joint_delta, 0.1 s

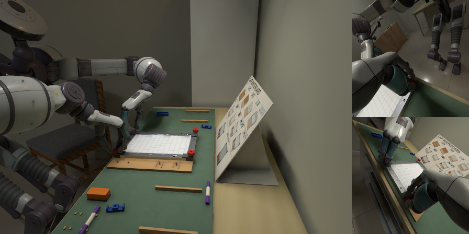R joints 140 64 -111 141 55 -54 56, 564 -126 838, 3 2 -100, 83 55 4, 13, tips 23 41 153, 35 74 154, 8 75 155. L joints 119 49 -84 113 122 -75 -68, 570 82 840, -3 -4 -100, 61 79 -4, 13, tips 24 -42 153, 35 -76 155, 8 -74 154. Torso joints 281. Base. Camera 932 -871 1242, -16 93 -34, 99 16 -4

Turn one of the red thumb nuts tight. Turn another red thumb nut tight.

R499499501502494494511501t500500500i500501500m500501500 L501499500500500499501501t500500500i500499500m500499500 B500500500
